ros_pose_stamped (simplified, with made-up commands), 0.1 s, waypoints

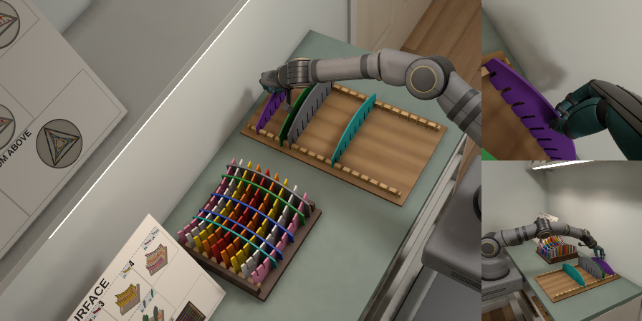R 713 -68 78, 5 -29 -95, 100 2 5, 0, tips 13 34 104, 18 46 105, 4 46 105. Base. Camera 9 821 1453, 40 -39 -83, -82 -55 -14
pose: {position: {x: 0.7131, y: -0.0678, z: 0.0778}, orientation: {x: 0.694, y: 0.704, z: -0.087, w: 0.123}}
gripper: {position: 0.0000}
thumb: {thumb_x: 0.0127, thumb_y: 0.0337, thumb_z: 0.1041}
index: {index_x: 0.0181, index_y: 0.0458, index_z: 0.1051}
middle: {middle_x: 0.0038, middle_y: 0.0462, middle_z: 0.1053}
base: {forward: 0.0000, left: 0.0000, turn_left: 0.000}

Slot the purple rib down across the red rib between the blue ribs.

pose: {position: {x: 0.7129, y: -0.0681, z: 0.1202}, orientation: {x: 0.694, y: 0.703, z: -0.087, w: 0.125}}
thumb: {thumb_x: 0.0134, thumb_y: 0.0437, thumb_z: 0.1004}
index: {index_x: 0.0176, index_y: 0.0402, index_z: 0.1029}
middle: {middle_x: 0.0039, middle_y: 0.0426, middle_z: 0.1034}
base: {forward: 0.0000, left: -0.0002, turn_left: 0.000}
